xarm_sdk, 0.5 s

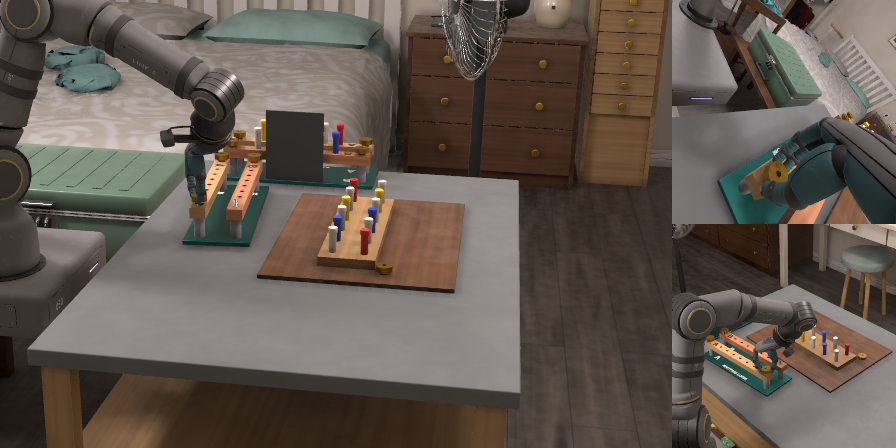R 371 87 82, 1 0 -100, -44 90 -1, 20, tips 13 23 104, 18 56 106, 4 56 106. Base. Camera 834 -1588 662, -13 93 -34, 99 15 2
arm.set_servo_cartesian([371.4, 86.6, 81.8, -179.7, 0.2, -153.6])
arm.set_gripper_position(215)
arm.move_thumb(12.6, 22.9, 104.5)
arm.move_index(17.6, 55.9, 105.7)
arm.move_middle(3.8, 55.9, 106.2)
base.move(0.0, 0.0, 0.0)

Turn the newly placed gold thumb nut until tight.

arm.set_servo_cartesian([370.6, 86.8, 81.7, -180.0, 0.0, -225.6])
arm.set_gripper_position(29)
arm.move_thumb(13.8, 38.3, 100.1)
arm.move_index(17.1, 42.9, 102.4)
arm.move_middle(3.7, 46.6, 102.6)
